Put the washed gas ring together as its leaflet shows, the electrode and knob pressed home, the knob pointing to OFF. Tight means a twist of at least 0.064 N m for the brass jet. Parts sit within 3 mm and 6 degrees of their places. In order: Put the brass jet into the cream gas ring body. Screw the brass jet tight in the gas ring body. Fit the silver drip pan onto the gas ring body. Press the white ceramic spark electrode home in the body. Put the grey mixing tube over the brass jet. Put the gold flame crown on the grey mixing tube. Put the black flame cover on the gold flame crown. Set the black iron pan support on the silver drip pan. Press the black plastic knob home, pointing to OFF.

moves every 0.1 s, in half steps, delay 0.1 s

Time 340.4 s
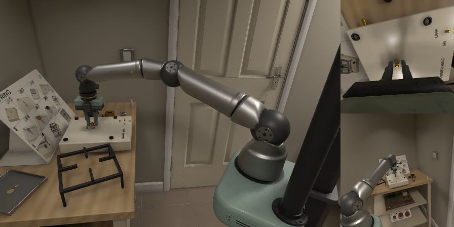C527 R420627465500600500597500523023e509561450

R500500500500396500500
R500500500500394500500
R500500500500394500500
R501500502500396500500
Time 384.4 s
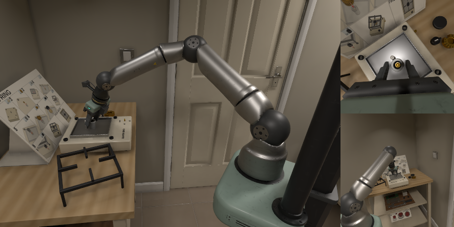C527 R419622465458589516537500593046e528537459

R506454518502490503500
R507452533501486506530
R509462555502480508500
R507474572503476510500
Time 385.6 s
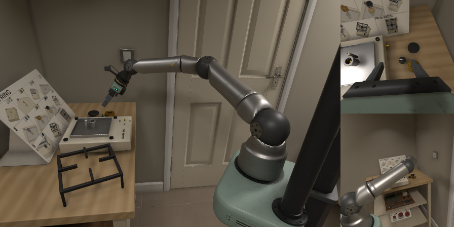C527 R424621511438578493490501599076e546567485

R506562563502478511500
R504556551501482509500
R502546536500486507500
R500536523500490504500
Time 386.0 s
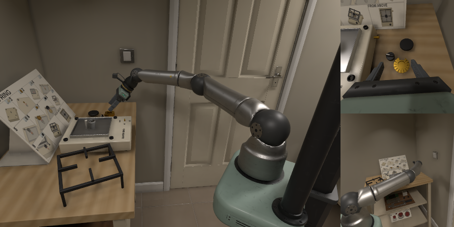C527 R425633523434573483475500597076e540584484

R497522511
R497510502
R498502501
hold
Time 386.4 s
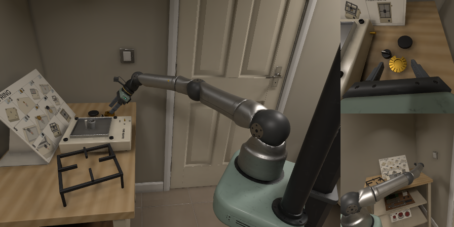C527 R425636524434573482474500596076e537587483

R500500500
hold
hold
hold
R497504499
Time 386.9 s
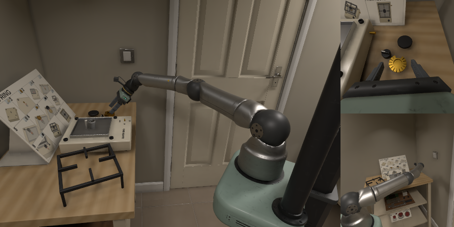C527 R425636524434573482474500596076e537587483

R497508499
R495512499
R495516499
R492520498
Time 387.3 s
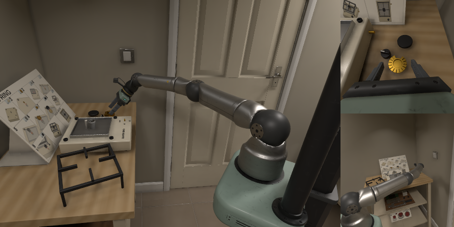C527 R424639524434573482474500596076e536589482

R492520498
R494518497
R496514500
R496510500
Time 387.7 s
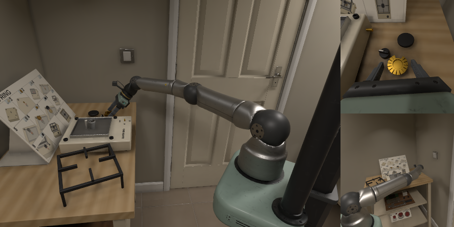C527 R422643524434573482474500596076e533591480

R497506499
hold
R500502500
R500502500500500500460
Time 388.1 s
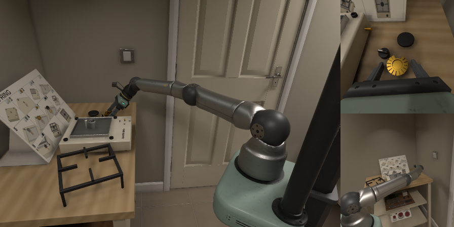C527 R422644523434573482474500596076e532592479

R500500500500500500460
R500500500500500500460
R500500500500500500490
R500500500500500500490
R500500500500500500490
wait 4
R500494500
R499486498
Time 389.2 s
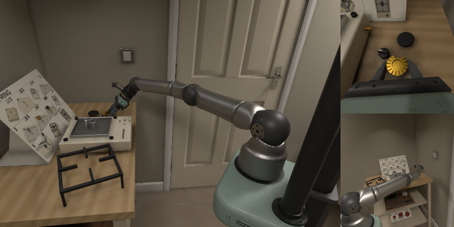C527 R422644523434573482474500596057e532592479

R499472491
R499460482
R498444469
R497432455498498501500
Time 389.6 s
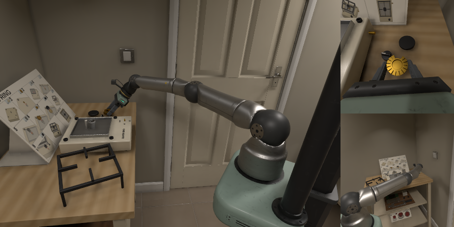C527 R422637520434573482474500596057e538586483

R498424444498496501500
R495424436
R495428431500498500500
R495436427500496500500
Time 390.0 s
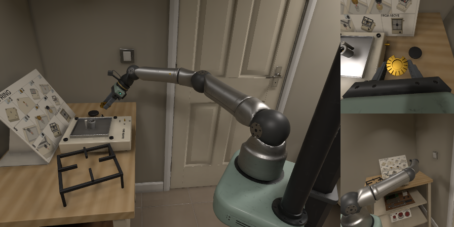C527 R421620507434573481472500596057e545573485

R493452421
R492468414500496500500
R493486407
R492496403
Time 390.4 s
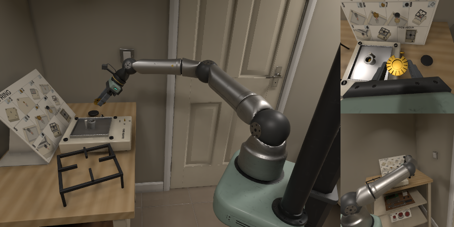C527 R420611489435573480470499595057e547563485

R494502406500496500500
R495504415
R495508436
R496508456498498501500
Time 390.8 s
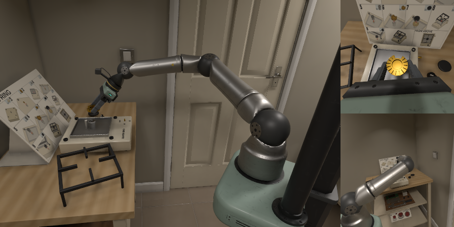C527 R419612469435573479468499595057e546557482

R499508478
R500506493
hold
R500502500
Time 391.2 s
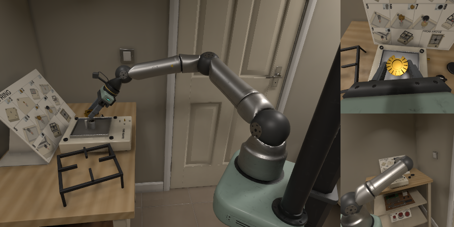C527 R419614465435573478467500595057e546557482

hold
hold
hold
R500502500502500499500
R500508500
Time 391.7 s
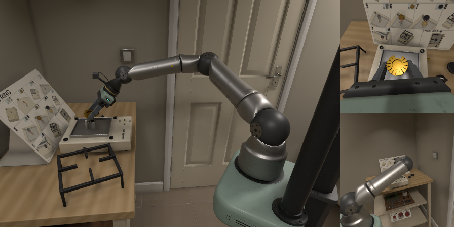C527 R419614465435573478467500594057e546557482

R500514500
R501518502499500498500
R500520500
R500520500
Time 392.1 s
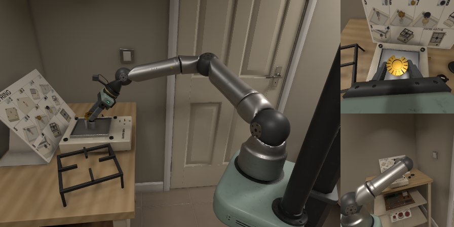C527 R419617465436574478467500594057e545559482

R500516500e496498498
R500512500e496498498
R500510500
R501506502
